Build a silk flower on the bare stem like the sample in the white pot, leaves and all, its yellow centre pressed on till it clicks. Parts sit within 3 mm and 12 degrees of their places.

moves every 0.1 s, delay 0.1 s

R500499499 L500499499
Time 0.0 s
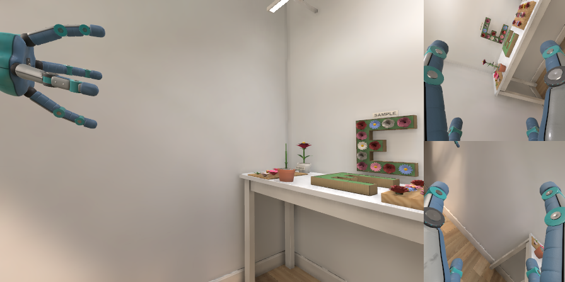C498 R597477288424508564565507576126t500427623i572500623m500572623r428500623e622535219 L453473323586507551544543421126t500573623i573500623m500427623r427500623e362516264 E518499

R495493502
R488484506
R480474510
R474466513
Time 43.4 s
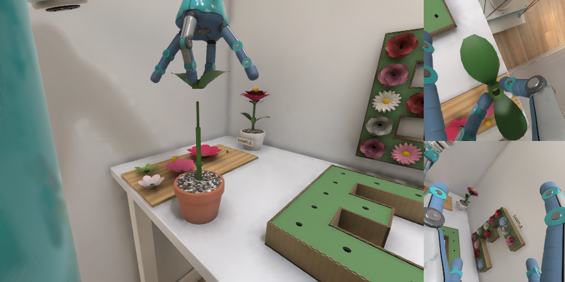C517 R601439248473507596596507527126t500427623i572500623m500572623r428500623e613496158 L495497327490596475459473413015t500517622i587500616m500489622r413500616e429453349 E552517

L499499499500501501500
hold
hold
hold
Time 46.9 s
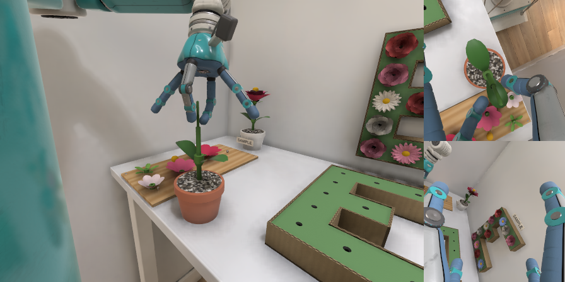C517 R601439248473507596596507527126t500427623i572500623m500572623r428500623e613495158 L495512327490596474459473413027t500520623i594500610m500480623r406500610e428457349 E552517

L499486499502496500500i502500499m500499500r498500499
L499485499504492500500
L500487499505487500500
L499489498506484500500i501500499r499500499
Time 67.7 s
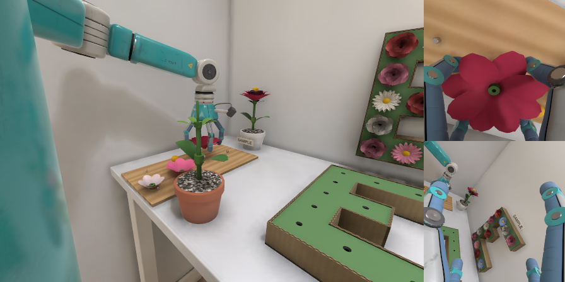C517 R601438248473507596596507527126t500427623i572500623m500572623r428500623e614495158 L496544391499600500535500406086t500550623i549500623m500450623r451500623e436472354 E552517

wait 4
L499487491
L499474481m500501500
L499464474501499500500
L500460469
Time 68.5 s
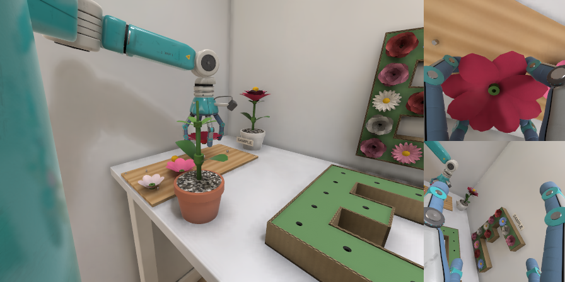C517 R601438248473507596596507527126t500427623i572500623m500572623r428500623e614495158 L496537385499600500535500406086t500550623i549500623m500450623r451500623e433469353 E552517

L500459466500499500500
L500460463499498499500
L499463460
L499466458500499500500
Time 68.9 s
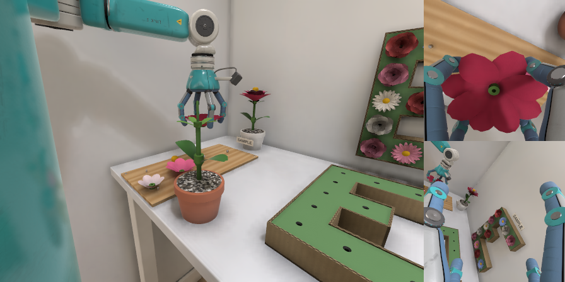C517 R601438248473507596596507527126t500427623i572500623m500572623r428500623e614495158 L495520370500600501537501407086t500550623i549500623m500450623r451500623e427461350 E552517

L500470456e494485494
L500473453499499500500
L499476452499499500500
L499479451500499500500
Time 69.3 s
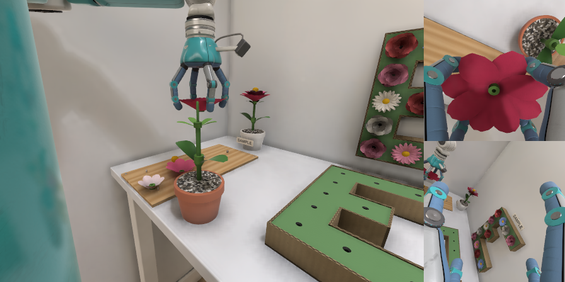C517 R601439248473507596596507527126t500427623i572500623m500572623r428500623e613496158 L495507348500600501538501408086t500550623i549500623m500450623r451500623e422454346 E552517

L500480453500499500500
L500483456
L499487465499499500500
L499491476
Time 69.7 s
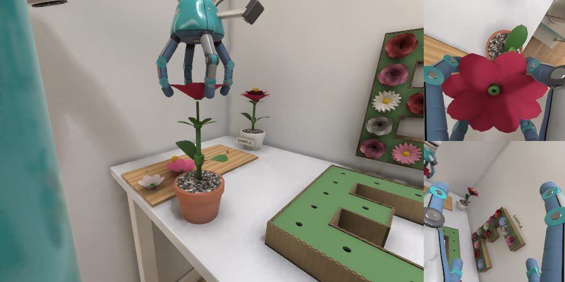C517 R601439248473507596596507527126t500427623i572500623m500572623r428500623e613496158 L495500329500600501540501408086t500550623i549500623m500450623r451500623e425452347 E552517

L500494488
hold
hold
hold
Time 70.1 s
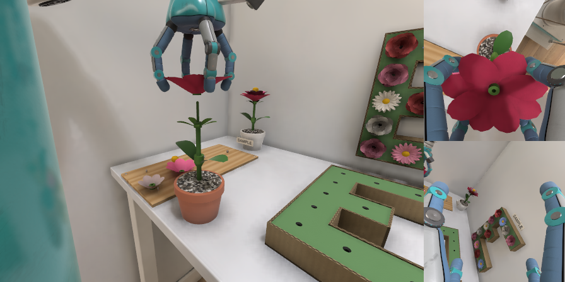C517 R601439248473507596596507527126t500427623i572500623m500572623r428500623e613496158 L495498326500600501540501408086t500550623i549500623m500450623r451500623e426452347 E552517

L500503500m500502499
L500506500
L500506500m500501500
L500505499
L499505499
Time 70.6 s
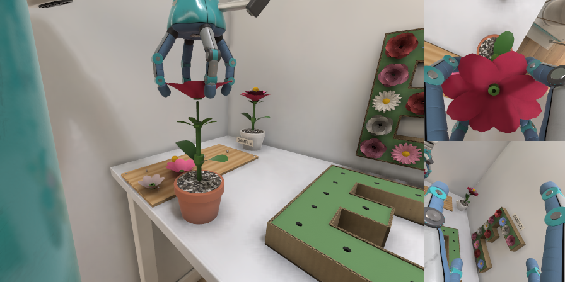C517 R601439248473507596596507527126t500427623i572500623m500572623r428500623e613496158 L495501326500600501540501408086t500550623i549500623m500451623r451500623e426452347 E552517

L499504500
L499502500
hold
hold
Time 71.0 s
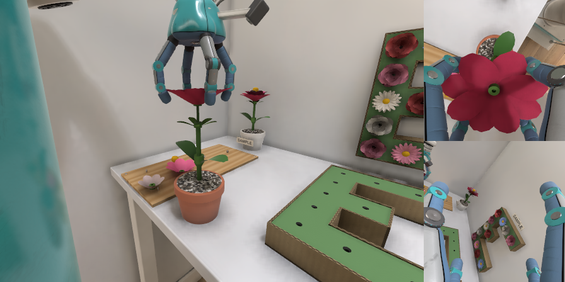C517 R601439248473507596596507527126t500427623i572500623m500572623r428500623e613496158 L495503326500600501540501408086t500550623i549500623m500450623r451500623e426453347 E552517

hold
L500505499
L500511499
L499513500
L499511500
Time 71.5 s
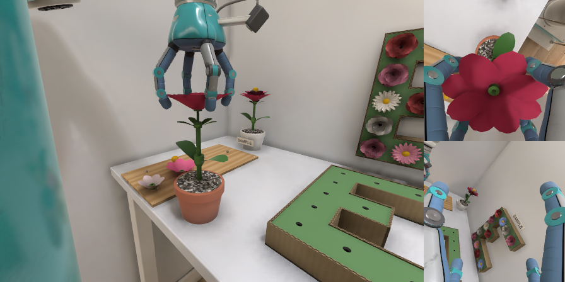C517 R601439248473507596596507527126t500427623i572500623m500572623r428500623e613496158 L495506326500600501540501408086t500550623i549500623m500450623r451500623e426454348 E552517

L499506499
Lt500500501
Lm500500501
hold
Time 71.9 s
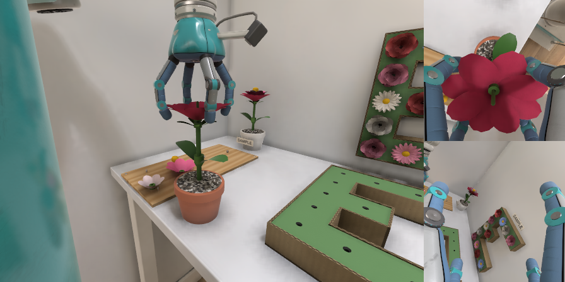C517 R601439248473507596596507527126t500427623i572500623m500572623r428500623e613496158 L495509326500600501540501408086t500550623i549500623m500451623r451500623e426455348 E552517

Lt500504499i505500500m500496500r495500500
Lt500514499i513500500m500488500r487500500
Lm500488500
Lt500508500
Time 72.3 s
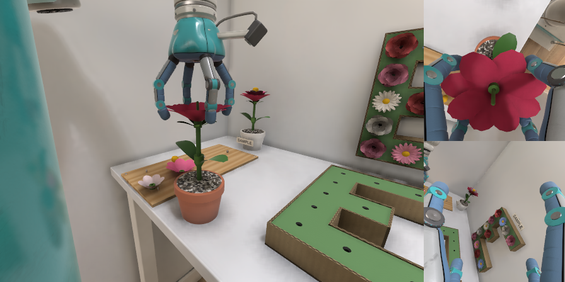C517 R601439248473507596596507527126t500427623i572500623m500572623r428500623e613496158 L495509326500600501540501408096t500555623i554500623m500446624r446500623e426455348 E552517

hold
hold
Lt500499500i501500500
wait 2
L500498500
L500495500
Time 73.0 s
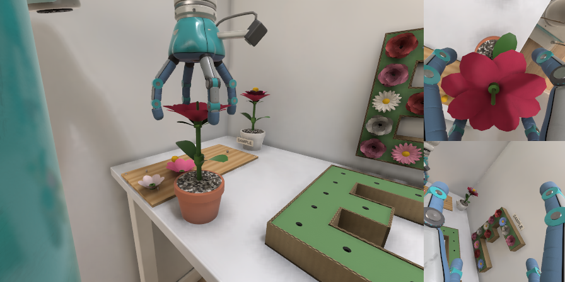C517 R601439248473507596596507527126t500427623i572500623m500572623r428500623e613496158 L495509326500600501540501408111t500562623i563500623m500438624r438500623e426455348 E552517

L500486500500499500500
L499479499500497500500
L499478500500493500500
L500481500500490500500
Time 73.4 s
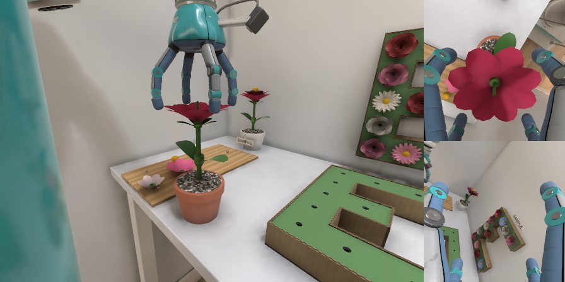C517 R601439248473507596596507527126t500427623i572500623m500572623r428500623e613496158 L495504326500600501542501409111t500562623i563500623m500438624r438500623e426453348 E552517

L500485500500490500500
L500489500499493500500
L499494500
L499498500500499500500
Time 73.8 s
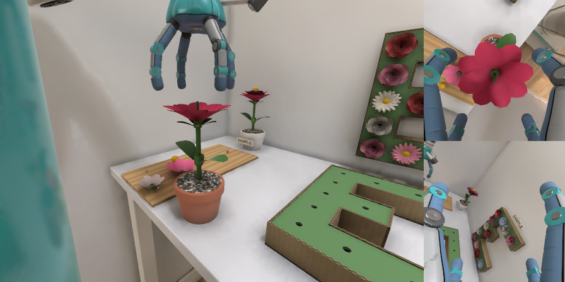C517 R601439248473507596596507527126t500427623i572500623m500572623r428500623e613496158 L495497326500600500554500416111t500562623i563500623m500438624r438500623e426452347 E552517

hold
hold
L495497511502502501500t500495500i492500500m500507499r505500500
L490494524505504502500i490500500m500509499
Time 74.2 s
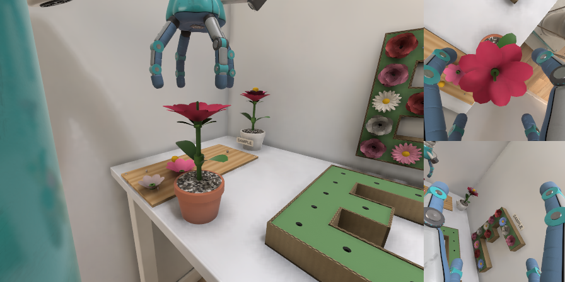C517 R601439248473507596596507527126t500427623i572500623m500572623r428500623e613496158 L494497328499600501553501415108t500561623i561500623m500440624r439500623e425452347 E552517

L485492536507505503500i495500500m500504500r505500500
L482491542508506504500t500498500i496500500m500504500r505500500
L481492546508506504500t500498500r505500500
L481496546509507504500t500498500
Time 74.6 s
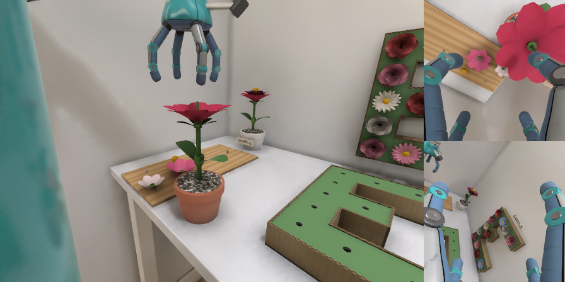C517 R601439248473507596596507527126t500427623i572500623m500572623r428500623e613496158 L488494344495599511546512412098t500557623i554500623m500446623r444500623e420451344 E552517

L482506543510508505500t500496500m500501500
L484517539508509505500t500497500i494500500m500506500r506500500
L487530530501509502500t500489500i483500499m500517499r518500499
L491541519495508498500t500498500i496500500m500504500r504500500
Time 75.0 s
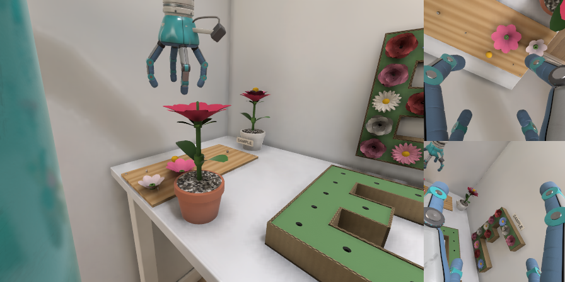C517 R601439248473507596596507527126t500427623i572500623m500572623r428500623e613496158 L481502364491597521533523408085t500551623i547500623m500453623r453500623e413451341 E552517

L496547508492507497500t500502500i506500500m500494500r494500500
L499548500492506498500
L501549496493505498500t500502500
L502549495493505497500
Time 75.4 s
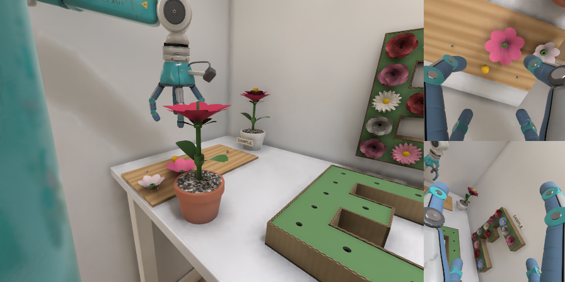C517 R601439248473507596596507527126t500427623i572500623m500572623r428500623e613496158 L480521365496599512525512404090t500553623i551500623m500449623r449500623e413454341 E552517

L501546495493505497500e508510507
L501541495494505498500
L501529497496504499500
L500520497497502499500
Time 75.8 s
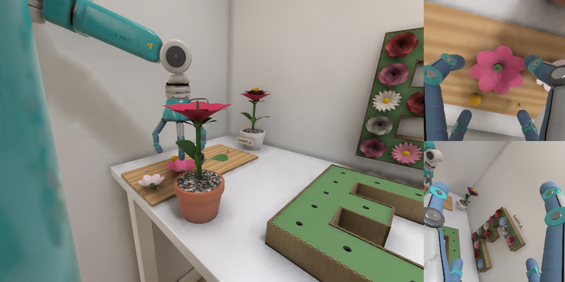C517 R601438248473507596596507527126t500427623i572500623m500572623r428500623e613495158 L481541363499600501518501402092t500553623i553500623m500448623r447500623e416459345 E552517

L500510499
hold
hold
L499498499
L499499499
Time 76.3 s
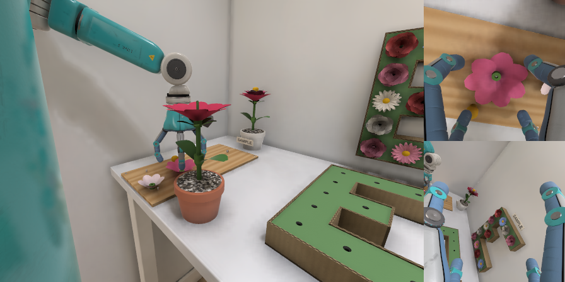C517 R601438248473507596596507527126t500427623i572500623m500572623r428500623e614495158 L481544363500600500517500402092t500553623i553500623m500448623r447500623e417460346 E552517

L500506499
L500514498500499500500
L500515498
L500512499
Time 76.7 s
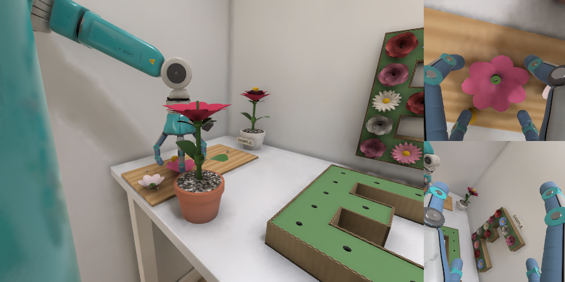C517 R601438248473507596596507527126t500427623i572500623m500572623r428500623e614495158 L481548362500600500518500402092t500553623i553500623m500448623r447500623e418463347 E552517

L499509499
L499507499
hold
L500500500
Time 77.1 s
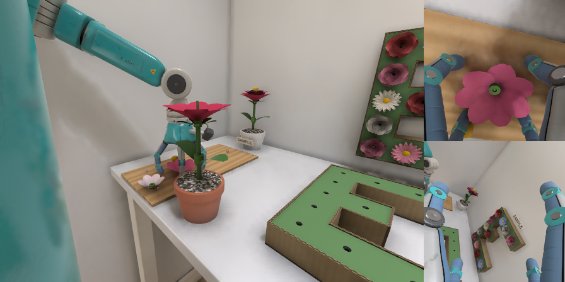C517 R601438248473507596596507527126t500427623i572500623m500572623r428500623e614495158 L481552362500600500518500402092t500553623i553500623m500448623r447500623e419464347 E552517

hold
hold
Lt500495500i496500500m500504500r505500500
Lt500487500i488500500m500512500r512500500
Li488500500m500512500r512500500
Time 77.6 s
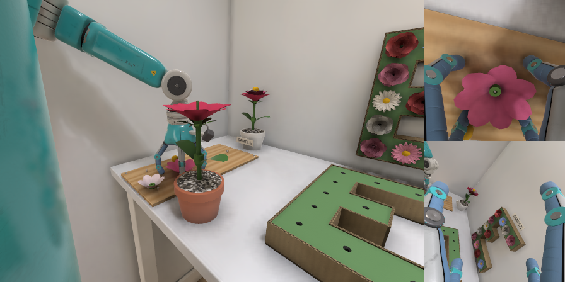C517 R601438248473507596596507527126t500427623i572500623m500572623r428500623e614495158 L481553362500600500518500402082t500547624i549500623m500452623r452500623e419464347 E552517

Li489500500m500511500r510500500
Lt500496500i495500500m500505500r505500500
Li497500500m500503500
Lt500497499i496500499m500504499r504500499
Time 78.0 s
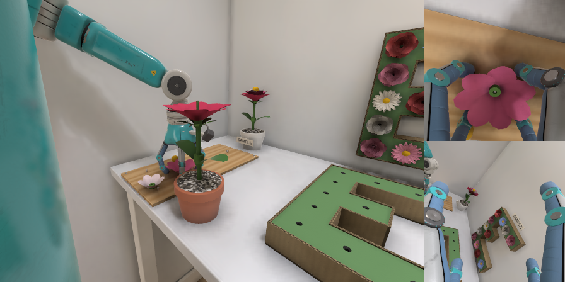C517 R601438248473507596596507527126t500427623i572500623m500572623r428500623e614495158 L481553362500600500518500402065t500539624i539500623m500461623r461500623e419464347 E552517

Lm500503500r503500500
Lt500499500i499500500m500501500r501500500
Lt500501500m500499500
Lm500499500
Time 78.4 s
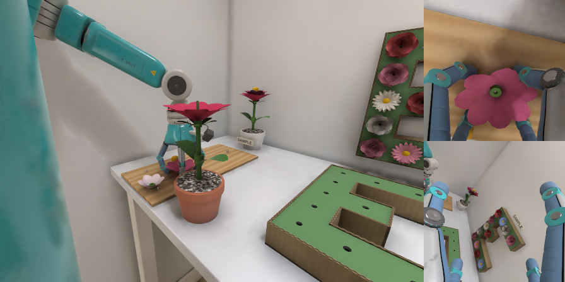C517 R601438248473507596596507527126t500427623i572500623m500572623r428500623e614495158 L481553362500600500518500402061t500537623i537500623m500463623r463500623e419464347 E552517

L499497500i501500500
L499495500
L500493500
L500491499
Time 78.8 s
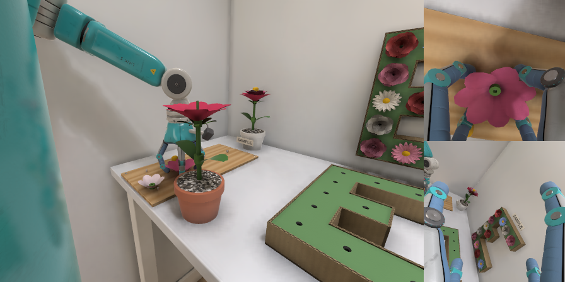C517 R601438248473507596596507527126t500427623i572500623m500572623r428500623e614495158 L481551362500600500518500402062t500538623i538500623m500463623r463500623e419464347 E552517

L499487499
L499485500
L500485500
L500487499
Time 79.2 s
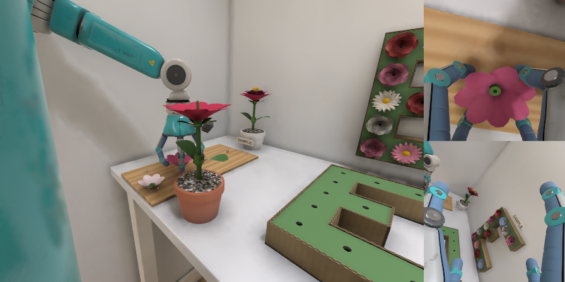C517 R601438248473507596596507527126t500427623i572500623m500572623r428500623e614495158 L481546362500600500518500402062t500538623i538500623m500463623r463500623e417461346 E552517

hold
L499497500
hold
hold
L501487498500498500500
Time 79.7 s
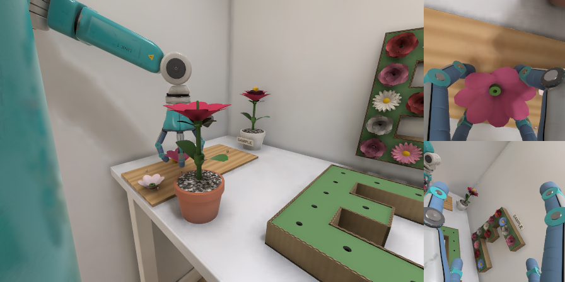C517 R601438248473507596596507527126t500427623i572500623m500572623r428500623e614495158 L481544362500600500518500402062t500538623i538500623m500463623r463500623e417461345 E552517

L501474496500496500500
L502462494500494500500
L502454493500493501500
L503450493500492500500
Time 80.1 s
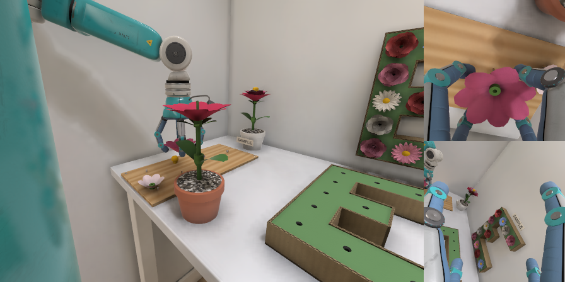C517 R601438248473507596596507527126t500427623i572500623m500572623r428500623e614495158 L482532361500600500525500403062t500538623i538500623m500463623r463500623e414456343 E552517

L503450493500492500500
L503451491500492500500
L504453488500492500500
L508457480500491501500
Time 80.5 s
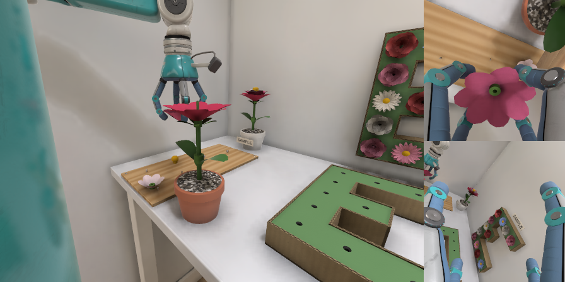C517 R601438248473507596596507527126t500427623i572500623m500572623r428500623e614495158 L483513358500600501535501406062t500538623i538500623m500463623r463500623e413452341 E552517

L511463472499490501500
L514474464499490500500
L516485459500490500500e516497508
L517495457500491500500e520499510
